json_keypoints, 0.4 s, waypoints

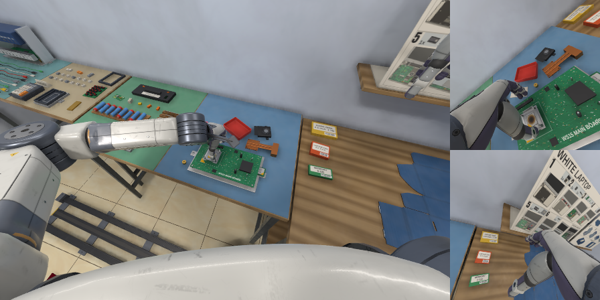R 410 -449 367, 0 0 -100, 62 -79 0, 96, tips 15 -12 123, 21 106 124, 4 106 125, -13 107 122, -28 104 102. L 489 -10 78, 0 -1 -100, -91 42 0, 72, tips 15 -3 124, 24 -90 126, 7 -90 126, -10 -40 66, -21 -39 59. Base. Head -5 54. Camera 123 -6 563, 59 -5 -81, -9 -100 0
{"right": {"points": [410.1, -449.4, 486.6, 374.4, -403.6, 366.6, 446.1, -494.8, 366.5], "thumb": [15.0, -12.0, 123.1], "index": [21.1, 105.6, 124.2], "middle": [4.0, 106.3, 125.3], "ring": [-12.5, 106.7, 121.6], "little": [-28.1, 104.4, 102.2]}, "left": {"points": [488.9, -8.7, 197.9, 447.0, 9.7, 77.8, 530.7, -29.5, 78.1], "thumb": [14.9, -3.1, 124.3], "index": [23.9, -90.5, 125.9], "middle": [6.7, -90.3, 125.7], "ring": [-9.6, -40.0, 65.8], "little": [-21.0, -38.7, 59.4]}, "base": [0.0, 0.0, 0.000], "head": [-0.089, 0.941]}

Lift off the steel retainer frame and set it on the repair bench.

{"right": {"points": [410.0, -450.1, 485.4, 373.9, -404.7, 365.4, 446.6, -495.1, 365.4]}, "left": {"points": [487.3, 11.1, 197.9, 445.0, 29.9, 78.0, 528.3, -9.1, 77.8], "thumb": [14.9, -3.3, 124.3], "index": [23.9, -90.3, 125.9], "middle": [6.7, -90.1, 125.7], "ring": [-9.6, -39.9, 65.8], "little": [-20.8, -38.7, 59.5]}, "head": [-0.085, 0.940]}
